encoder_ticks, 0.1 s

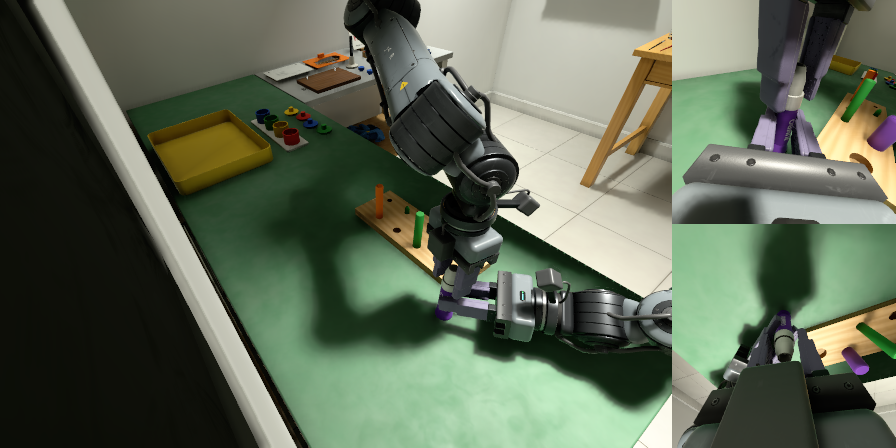R joints 43 7 -78 76 -79 -46 159, 358 15 97, 0 0 -100, -19 -98 0, 38. L joints -9 6 -12 60 -48 24 154, 358 15 54, 57 -81 -14, -82 -57 0, 25. Torso joints 583. Base. Camera 674 212 535, -38 -64 -67, -82 56 -8
2532,2132,1164,2910,1144,1524,3861,38,1947,2115,1916,2727,1503,2318,3802,25,583,0,0,2048

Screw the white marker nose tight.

2532,2131,1163,2910,1144,1523,3862,40,1945,2114,1918,2728,1505,2316,3802,0,582,0,0,2048
